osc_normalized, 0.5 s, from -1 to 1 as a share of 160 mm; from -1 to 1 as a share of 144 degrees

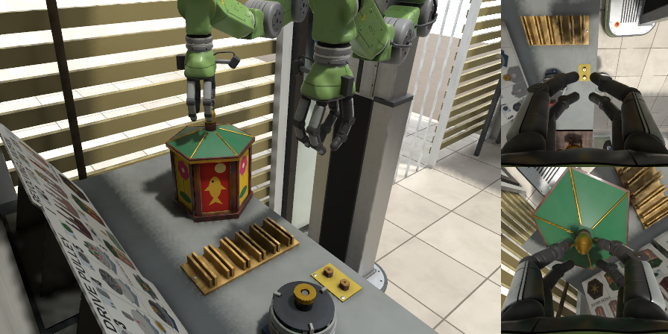R 501 -33 258, 0 0 -100, 65 76 0, 38, tips 18 -27 147, 18 27 147, -18 26 146, -18 -25 146. L 455 302 293, 0 0 -100, -100 7 0, 15, tips 18 15 146, 18 -16 146, -18 -15 147, -18 15 146. Base. Camera 974 721 610, -55 -67 -50, -77 63 1

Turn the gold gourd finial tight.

[0.007, 0.108, -0.001, -0.001, -0.001, 0.428, 0.40, 0.000, 0.000, 0.000, 0.000, 0.000, 0.000, 0.000, 0.000, 0.000, 0.000, 0.000, 0.000, 0.000, 0.000, 0.000, 0.000, 0.000, 0.000, 0.77, 0.000, 0.000, 0.000, 0.000, 0.000, 0.000, 0.000, 0.000, 0.000, 0.000, 0.000, 0.000, 0.000, 0.000, 0.000]
